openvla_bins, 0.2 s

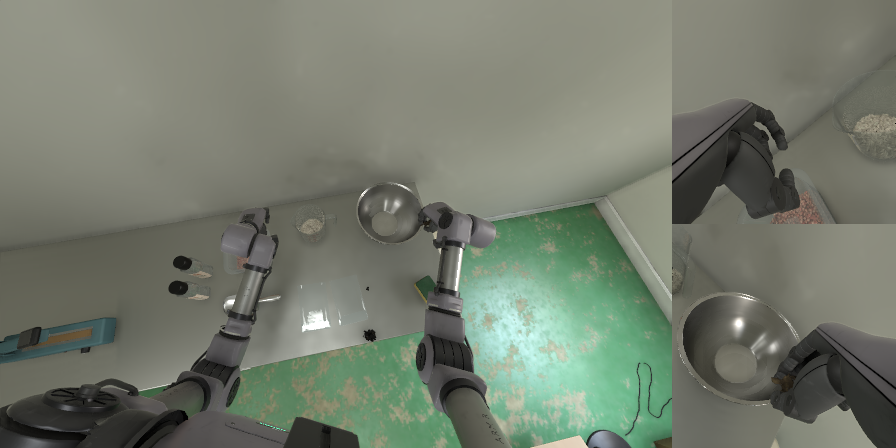R 301 3 842, 0 36 93, -35 -87 34, 7, tips 15 35 124, 21 57 125, 5 58 125, -12 42 59, -28 40 53. L -238 14 839, 0 36 93, 9 93 -36, 12, tips 16 -27 108, 23 -65 109, 5 -44 74, -11 -40 66, -27 -37 60. Base. Camera 1134, 0 -36 -93

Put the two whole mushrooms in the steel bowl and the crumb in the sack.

128 128 128 128 128 128 0 129 128 129 128 128 128 128 128 128 128 128 128 128 128 129 128 128 128 128 128 128 31 128 128 128 128 128 128 128 128 128 128 128 128 128 128 128 112 90 120
